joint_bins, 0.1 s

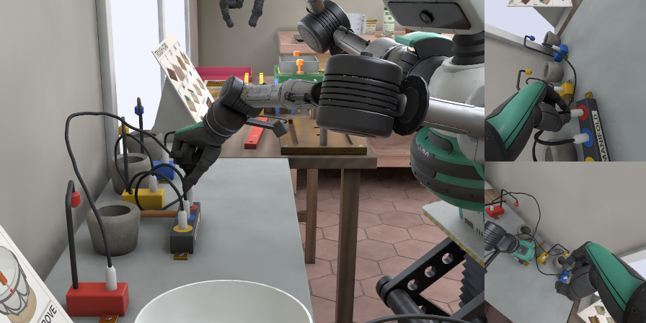R joints 129 65 -62 110 -86 110 -136, 414 -262 1223, 0 0 -100, 100 2 0, 16, tips 15 25 124, 16 68 126, 6 44 74, -10 41 66, -21 39 60. L joints 117 9 -105 91 75 -42 9, 533 -158 932, 42 9 -90, -22 98 -1, 0, tips 11 -41 123, 17 -53 125, 6 -45 63, -11 -43 56, -22 -42 51. Torso joints 189. Base. Camera 615 994 1343, -15 -94 -30, -99 16 -1

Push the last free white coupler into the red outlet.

128 128 128 128 128 128 128 41 128 128 128 128 128 128 128 128 128 128 128 128 128 128 128 128 128 128 129 128 127 128 0 127 140 131 126 116 131 128 127 130 127 128 130 128 128 131 128 128 128 128
